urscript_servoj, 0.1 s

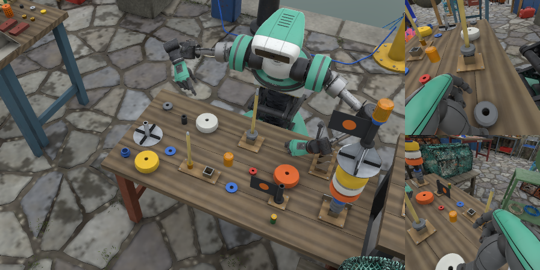R joints 50 77 16 109 116 -90 16, 485 -306 293, -19 46 -87, 91 40 1, 50, tips 15 2 125, 15 92 125, 6 43 74, -10 41 66, -22 39 60. L joints 66 69 -39 108 119 -86 -33, 451 220 68, -47 -11 -87, -26 97 1, 50, tips 15 -3 124, 15 -91 125, 6 -43 75, -10 -40 67, -21 -39 60. Torso joints 31. Base. Camera 1692 352 1523, -58 -30 -76, -44 90 -2
servoj([0.8686, 1.3400, 0.2770, 1.9050, 2.0239, -1.5728, 0.2752]) # right
rq_move(121) # right
set_thumb([0.015, 0.002, 0.125]) # right
set_index([0.015, 0.092, 0.125]) # right
set_middle([0.006, 0.043, 0.074]) # right
set_ring([-0.010, 0.041, 0.066]) # right
set_little([-0.022, 0.039, 0.060]) # right
servoj([1.1465, 1.2037, -0.6734, 1.8885, 2.0722, -1.5025, -0.5832]) # left
rq_move(123) # left
set_thumb([0.015, -0.003, 0.124]) # left
set_index([0.015, -0.091, 0.125]) # left
set_middle([0.006, -0.043, 0.075]) # left
set_ring([-0.010, -0.040, 0.067]) # left
set_little([-0.021, -0.039, 0.060]) # left
set_torso([0.031])
set_base([0.000, 0.000, 0.0000])

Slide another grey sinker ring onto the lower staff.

servoj([0.7563, 1.2437, 0.4827, 1.8002, 1.9394, -1.7369, 0.1981]) # right
rq_move(120) # right
set_thumb([0.015, 0.002, 0.124]) # right
set_index([0.015, 0.091, 0.125]) # right
set_middle([0.006, 0.044, 0.074]) # right
set_ring([-0.010, 0.041, 0.065]) # right
set_little([-0.021, 0.039, 0.060]) # right
rq_move(122) # left
set_thumb([0.015, -0.002, 0.124]) # left
set_middle([0.006, -0.044, 0.074]) # left
set_base([0.000, 0.000, -0.0002])
